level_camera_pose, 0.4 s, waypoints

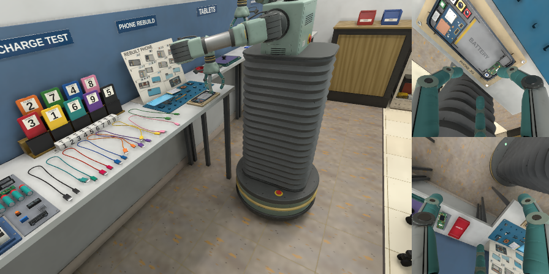R 216 229 1583, 0 100 0, -54 0 -84, 142, tips 0 -82 147, 71 41 147, -71 41 147. L 8 462 1234, 6 100 -7, -69 9 72, 71, tips 0 43 145, 38 -22 146, -38 -22 145. Base. Camera 1310, -4 54 84, 100 8 0
R554557646500600500446500416142t500500500i500500500m500500500 L502615558506600493431509572071t500500500i500500500m500500500 B500500500

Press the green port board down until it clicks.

L505619556510599490431514571074t500502501i501500501m499499501
